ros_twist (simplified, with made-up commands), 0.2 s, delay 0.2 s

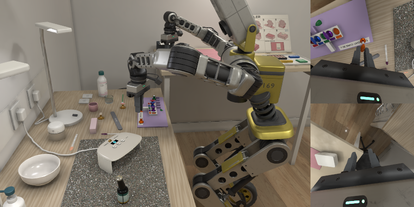R 386 -376 918, 0 0 -100, 50 86 0, 35. L 457 167 820, 1 0 -100, 33 95 0, 12. Base. Camera 240 1172 1314, 13 -90 -42, -99 -15 0

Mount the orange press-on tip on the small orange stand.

right_twist: {linear: {x: 0.000, y: 0.000, z: 0.000}, angular: {x: 0.00, y: 0.00, z: 0.00}}
right_gripper: {position: 0.035}
left_twist: {linear: {x: -0.012, y: 0.005, z: -0.056}, angular: {x: 0.00, y: 0.00, z: 0.00}}
left_gripper: {position: 0.010}
cmd_vel: {linear: {x: 0.000, y: 0.000}, angular: {z: 0.00}}
